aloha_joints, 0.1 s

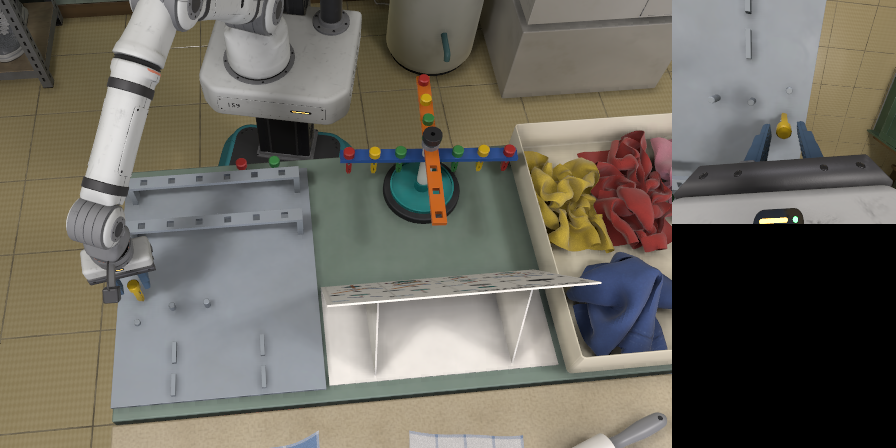R joints 10 42 79 0 59 -33, 682 -111 79, 0 0 -100, 39 -92 0, 37. Torso joints 470. Camera 1157 313 1208, -50 -6 -87, -13 99 1
[0.176, 0.735, 1.379, -0.002, 1.031, -0.576, 0.33, 0.470]

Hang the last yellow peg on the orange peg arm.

[0.176, 0.736, 1.378, -0.002, 1.031, -0.584, 0.00, 0.470]
